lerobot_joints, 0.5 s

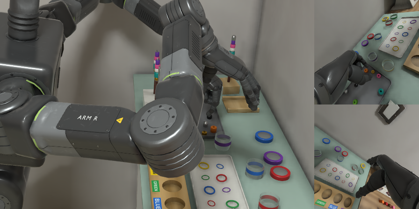R joints 112 35 -73 114 -106 101 -105, 471 -98 1054, 0 0 -100, 100 0 0, 96, tips 15 -12 123, 21 106 124, 4 106 125, -13 107 122, -28 104 102. L joints 121 62 -128 110 96 -32 16, 494 231 842, -10 -16 -98, -87 49 1, 12, tips 15 -28 124, 15 -65 125, 7 -44 74, -10 -40 66, -22 -39 59. Torso joints 203. Base. Camera 235 -1071 1584, 8 87 -48, 100 -7 4
{"right_j1.pos": 111.8, "right_j2.pos": 35.2, "right_j3.pos": -72.6, "right_j4.pos": 114.0, "right_j5.pos": -105.6, "right_j6.pos": 100.8, "right_j7.pos": -105.5, "right_grip.pos": 100, "right_thumb_x.pos": 14.9, "right_thumb_y.pos": -12.0, "right_thumb_z.pos": 123.1, "right_index_x.pos": 21.1, "right_index_y.pos": 105.6, "right_index_z.pos": 124.2, "right_middle_x.pos": 3.9, "right_middle_y.pos": 106.3, "right_middle_z.pos": 125.3, "right_ring_x.pos": -12.6, "right_ring_y.pos": 106.7, "right_ring_z.pos": 121.6, "right_little_x.pos": -28.2, "right_little_y.pos": 104.4, "right_little_z.pos": 102.2, "left_j1.pos": 121.4, "left_j2.pos": 62.3, "left_j3.pos": -128.3, "left_j4.pos": 109.7, "left_j5.pos": 96.0, "left_j6.pos": -32.5, "left_j7.pos": 16.2, "left_grip.pos": 12, "left_thumb_x.pos": 14.7, "left_thumb_y.pos": -27.8, "left_thumb_z.pos": 124.5, "left_index_x.pos": 15.3, "left_index_y.pos": -65.5, "left_index_z.pos": 125.1, "left_middle_x.pos": 6.5, "left_middle_y.pos": -43.5, "left_middle_z.pos": 74.0, "left_ring_x.pos": -9.9, "left_ring_y.pos": -40.0, "left_ring_z.pos": 65.8, "left_little_x.pos": -21.6, "left_little_y.pos": -39.0, "left_little_z.pos": 59.3, "t1.pos": 203.3, "forward.pos": 0.0, "left.pos": 0.0, "turn_left.pos": 0.0}

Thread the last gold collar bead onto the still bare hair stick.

{"right_j1.pos": 111.0, "right_j2.pos": 35.1, "right_j3.pos": -72.3, "right_j4.pos": 114.1, "right_j5.pos": -106.1, "right_j6.pos": 100.9, "right_j7.pos": -105.5, "right_grip.pos": 100, "right_thumb_x.pos": 14.9, "right_thumb_y.pos": -12.0, "right_thumb_z.pos": 123.1, "right_index_x.pos": 21.1, "right_index_y.pos": 105.6, "right_index_z.pos": 124.3, "right_middle_x.pos": 3.9, "right_middle_y.pos": 106.3, "right_middle_z.pos": 125.3, "right_ring_x.pos": -12.6, "right_ring_y.pos": 106.7, "right_ring_z.pos": 121.6, "right_little_x.pos": -28.2, "right_little_y.pos": 104.3, "right_little_z.pos": 102.2, "left_j1.pos": 113.1, "left_j2.pos": 62.7, "left_j3.pos": -123.3, "left_j4.pos": 108.8, "left_j5.pos": 90.0, "left_j6.pos": -31.3, "left_j7.pos": 17.5, "left_grip.pos": 12, "left_thumb_x.pos": 14.8, "left_thumb_y.pos": -27.8, "left_thumb_z.pos": 124.5, "left_index_x.pos": 15.2, "left_index_y.pos": -65.7, "left_index_z.pos": 125.1, "left_middle_x.pos": 6.5, "left_middle_y.pos": -43.4, "left_middle_z.pos": 74.0, "left_ring_x.pos": -10.0, "left_ring_y.pos": -40.5, "left_ring_z.pos": 65.5, "left_little_x.pos": -21.1, "left_little_y.pos": -39.5, "left_little_z.pos": 59.0, "t1.pos": 205.4, "forward.pos": -0.1, "left.pos": -0.1, "turn_left.pos": 0.0}
